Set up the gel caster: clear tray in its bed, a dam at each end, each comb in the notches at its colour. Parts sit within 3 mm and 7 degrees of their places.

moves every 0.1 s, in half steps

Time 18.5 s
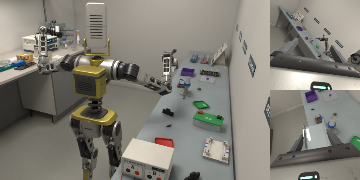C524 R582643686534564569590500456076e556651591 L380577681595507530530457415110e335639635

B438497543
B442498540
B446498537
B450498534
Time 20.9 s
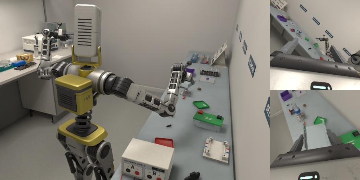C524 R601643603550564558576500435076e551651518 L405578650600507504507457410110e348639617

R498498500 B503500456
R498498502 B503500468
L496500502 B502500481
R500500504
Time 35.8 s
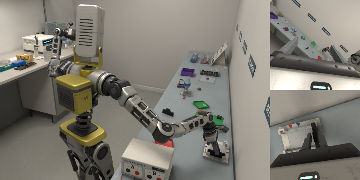C524 R621698487540590482459500409024e538647459 L419578654600507494497457410110e359639627

R500502500
hold
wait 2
R500468502
R496436506500498500500
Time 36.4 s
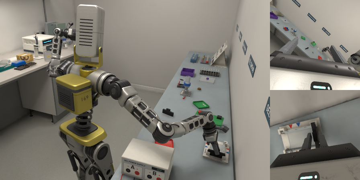C524 R621696488540590482459500409024e538646458 L419577654600507494497457410110e359639627

R485424524500488504500
R471428543500476508500
R463440555500468510500
R460456561498466512500
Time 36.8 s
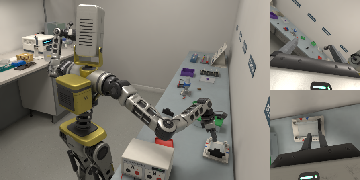C524 R616681496538592488474498403024e540640456 L419577654600507494497457410110e359639627

R460460561498466512500
R460462561500466512500
R458462561502466512500e514482510
R458460561500466512500e516478512
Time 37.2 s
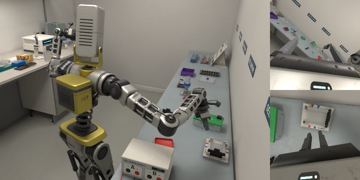C524 R606672509532595497501497400024e543636457 L419577654600507494497457410110e359639627

R460460563500466510500
R458460563500464508500
R458460561502464508500
R458458563502466508500
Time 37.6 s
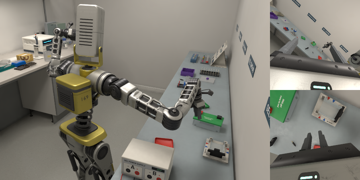C524 R597663523525597505528498404024e547629461 L419578654600507494497457410110e359639627

R458458565502466504500
R458458567504464502500e519510538
R458456565506464502500e519502538
R458456565506464502500e519494536
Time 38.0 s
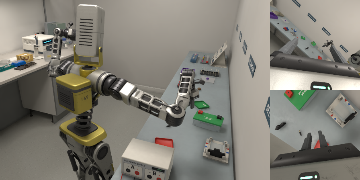C524 R587653537521597513552500415024e552629469 L419578654600507494498457410110e359639627

R458458565506464500500e519488538
R458458565506464498500e519484540
R460458563508466496500e517484540
R460456563510466494500e515490540
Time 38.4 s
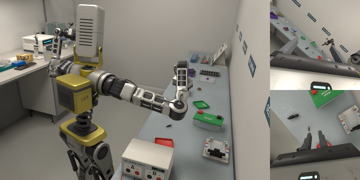C524 R578644552517596522573502432024e556627477 L419578654600507494498457410110e359639627

R460458563510466494500e513490540
R460460561510466494500e513486546
R460462561510466494500e511486542
R460464563510466494500e509488544
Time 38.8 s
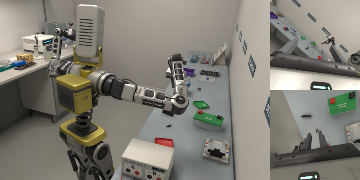C524 R569635565515593533589502454024e559624487 L419578654600507494497457410110e359639627

R460468563510466494500e507492550
R462476559508466494500e505498550
R469498545506474496500e503506530
R481518529506484498500
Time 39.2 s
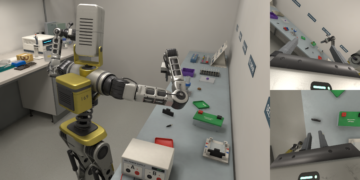C524 R561631578510590542597500477024e560623496 L419578654600507494498457410110e359639627

R490516514
hold
R500502500500500500500
hold
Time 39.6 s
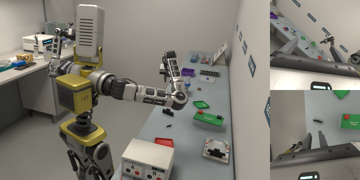C524 R559633580509590543598500480024e560625497 L419577654600507494497457410110e359639627

hold
B500500497
B500500492
B499500486
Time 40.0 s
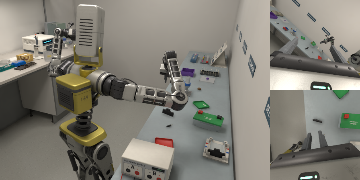C524 R560633578509590543598500479024e559625495 L420578654599507493496457410110e360639628

R500500500 B499500480
R500498498 B499500474
L502500500 B499500469
B499500463
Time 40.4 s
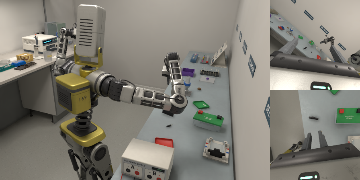C524 R563633568513590542596500471024e556624485 L430578654599507485490457411110e368639633

B498500458
B498500453
B498500449
B498500444
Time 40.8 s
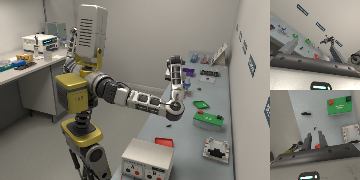C524 R567633549519590540591500458024e549624468 L448577653596507471477457413110e383639641

R500502498 L502500500 B498500440
B498500436
B497500432
B497500428
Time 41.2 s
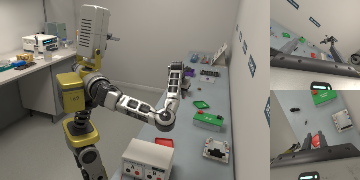C524 R569633521526590536581500441024e535625445 L472578647588507453460457419110e406639648

B497501426
B497501423
R500500500 B497500421
B497500419
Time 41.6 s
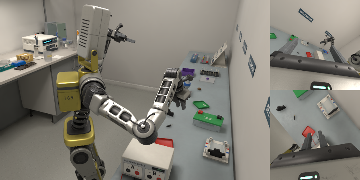C524 R563633489534590528564500424024e512625423 L498578634574507434442457431110e435639650

B497500418
L500500500 B497500417
B497500416
B497500416
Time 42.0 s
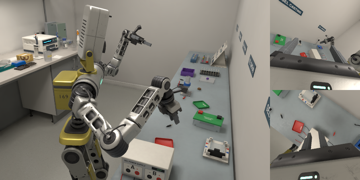C524 R548633456540590519543500410024e482625406 L523578613555507417427457448110e466639645

B497500416
B497501417
B496501418
B496500419
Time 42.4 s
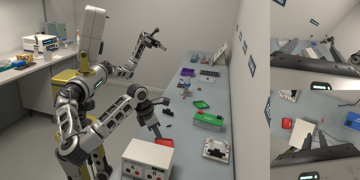C524 R526633429543590508518500402024e449625397 L542578587532507406416457468110e494639633

B497500421
B498500424
B498500426
B497500429
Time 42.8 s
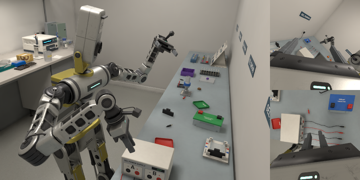C524 R500633409544590498494500400024e418625396 L553578559509507401411457489110e517639614

B497500432
B497500436
R502500500 B498500440
B498500444
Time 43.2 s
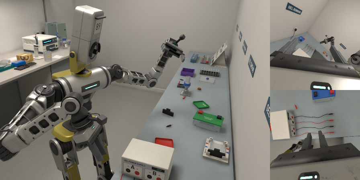C524 R474633398543590489475500403024e391625402 L556577534489507401410457507110e532639595

L500500502 B498501449
B498501454
B498500458
B499500463
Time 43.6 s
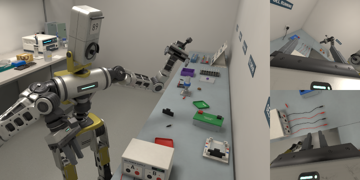C524 R455633393541590483461500408024e373625409 L555578516474507404412457520110e541639580

R500500500 B499500469
B499500475
B499500481
R502500500 L500500502 B500500486
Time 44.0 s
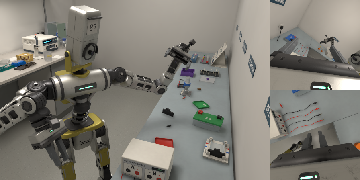C524 R444633391539590479453500412024e364625414 L554577506467507406414457527110e545639571

B500500492
R502500500
L500500502
hold
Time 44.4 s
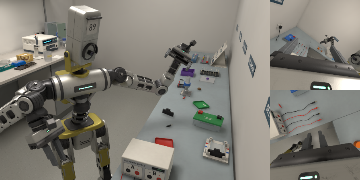C524 R442633391539590479452500412024e363625415 L554577504465507406414457528110e546639569

hold
L503524520504494498496
L503546542508488498492
L503558554510486498500
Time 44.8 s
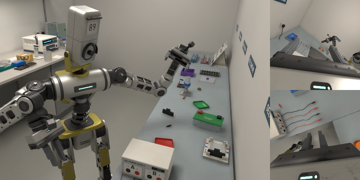C524 R442633391539590479452500412024e363625415 L554583509470510405413457523102e544643570

L504564558512484496495
L506572564514482496500e465542527
L506578570514482496495e451540551
L506580572516482494500e442538560
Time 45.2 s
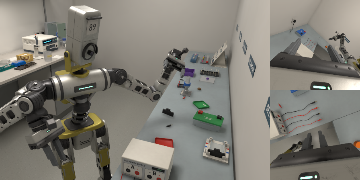C524 R442633391539590479452500412024e363625415 L555598523483519403410458507092e535654575

L506580572516480494494e436534560
L506578572516480494500e428530562
L504578574516480494495e422524562
L506580576516480496500e414518560
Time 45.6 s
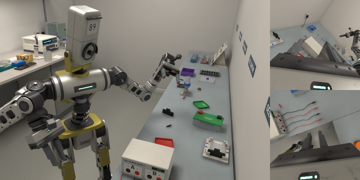C524 R442633391539590479452500412024e363625415 L556616539500531405408463488081e519661588

L506580574516480496495e405512558
L506580574516478494500e401502557
L506580576516478494494e399494553
L506580576516478496500e403488545
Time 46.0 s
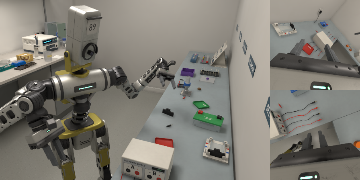C524 R442633391539590479452500412024e363625415 L558634556516541410410469469070e498662601

L506580576516478496495e421496522
L506578576516480494500e438510502
L506578576516480494495
L506580576516478496500
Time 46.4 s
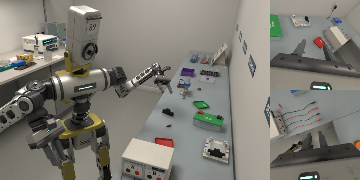C524 R442633391539590479452500412024e363625415 L559651573532550420415478452060e482663603

L504580576516478496494
L504578578516480496500
L506578578514480496495
L506578578514478496500
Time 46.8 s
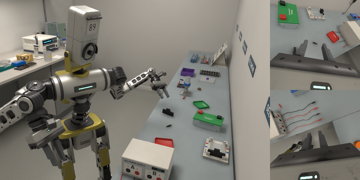C524 R442633391539590479452500412024e363625415 L560669590546557432423487437049e474665600

L504576574516480494496
L504568566514482496500e488512486
L504558558512484498497e496510488
L503550552510486496500
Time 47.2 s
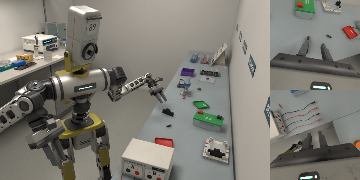C524 R442633391539590479452500412024e363625415 L561682604556561444432495427042e471668597

L501544546508488496500
L501526528
L500508508502498500500
hold
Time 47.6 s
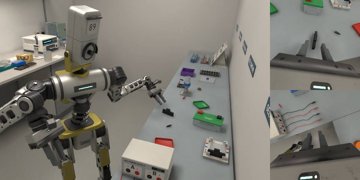C524 R442633391539590479452500412024e363624415 L561690612561562450437500423042e471668596

L500500500
hold
L504502498
L518516484
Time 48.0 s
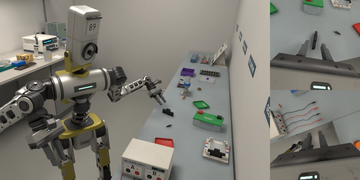C524 R442633391539590479452500412024e363624415 L562690611560562451437500423042e471668596

L533532469500498500500
L537538465
L535536467
L529530473
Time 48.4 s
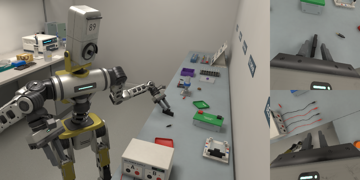C524 R442633391539590479452500412024e363624415 L569698604561562451437500422042e475672593

L524522481e520512487
L512512490
L504504498
hold
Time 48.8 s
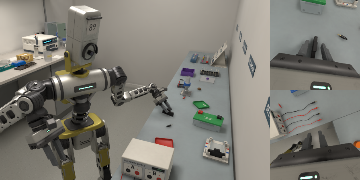C524 R442633391539590479452500412024e363625415 L572701602561562451437500422042e477673591

L500500500500500500460
L498500500500500500460
L498500500500500500465
hold
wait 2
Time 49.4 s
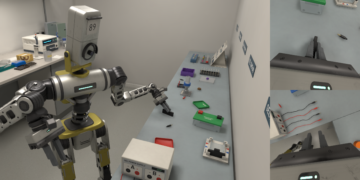C524 R442633391539590479452500412024e363625415 L572701602561562451437500422011e477673591

L502468498
L504436494
L517422478500498500500
L533422457500496502500e522494507
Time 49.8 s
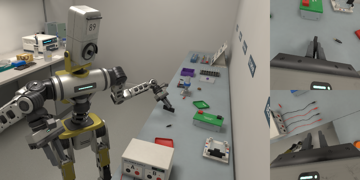C524 R442633391539590479452500412024e363625415 L572692601561563452438500422011e477671594

L546440437502496502500
L556462425502494502500
L560472418500492500500
L560474416500492500500e550506483
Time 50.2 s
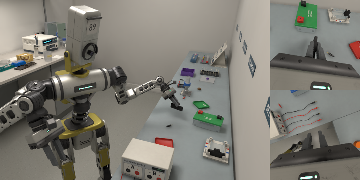C524 R442633391539590479452500412024e363625415 L585680584562564455442500419011e486671593

L560478418500494502500e558504480
L560482418500494502500
L560484416502492502500
L562486416502492500500
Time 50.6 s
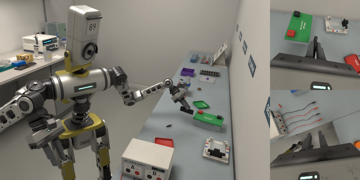C524 R442633391539590479452500412024e363624415 L598675566564566459446500416011e499671590

L562490416500494500500
L562496416500492502500e567494466
L560500416502492502500e567492460
L560502416502492502500
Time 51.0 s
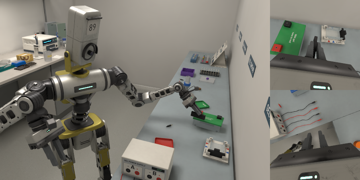C524 R442633391539590479452500412024e363625415 L612674547565567464451500413011e514669583

L560504416500494502500
L562508416500494502500
L562510416500492502500
L560512418500492500500e552482433
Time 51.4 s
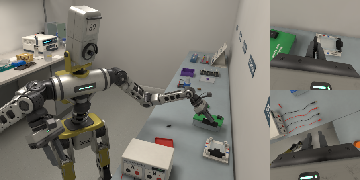C524 R442633391539590479452500412024e363625415 L626676529566568468456500410011e528664572

L552524427500494500500e540488429
L542540437500496502500e528490439
L525552459e515494470
L510552484e502498496
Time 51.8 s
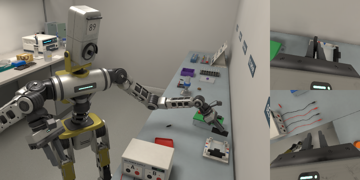C524 R442633391539590479452500412024e363625415 L636683516567569471460500409011e535661560

L502534496e498500506
hold
L498504500
hold
